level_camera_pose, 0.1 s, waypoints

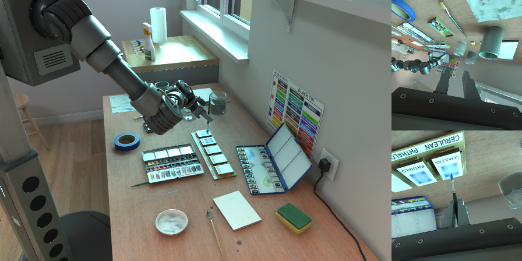R 60 690 1205, 64 74 20, -28 -2 96, 6. L -357 563 1503, 79 47 -40, 41 9 91, 26. Base. Camera 786, 0 53 85, 100 0 0
R515672551564574520472498596006 L411641626579547460541509591026 B500500500

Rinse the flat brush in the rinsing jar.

R514673555564574520472498596000 L411641626579547461540508591026 B500500501
